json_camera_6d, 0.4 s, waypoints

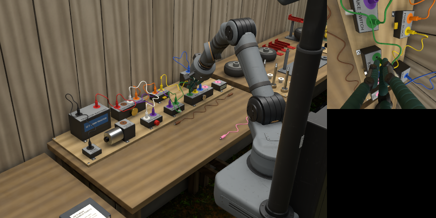R 131 -102 1860, -23 45 86, -95 -28 -11, 9. Base. Camera 937, 1 -87 -50
{"arm": {"position": [0.131, -0.102, 1.860], "rotation": [-0.190, 0.850, -0.491, -0.954, -0.277, -0.111], "gripper": 0.009}, "base": [0.000, 0.000, 0.000]}

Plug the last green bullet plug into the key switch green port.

{"arm": {"position": [0.131, -0.093, 1.866], "rotation": [-0.191, 0.850, -0.491, -0.954, -0.278, -0.111], "gripper": 0.000}, "base": [0.000, 0.000, 0.000]}
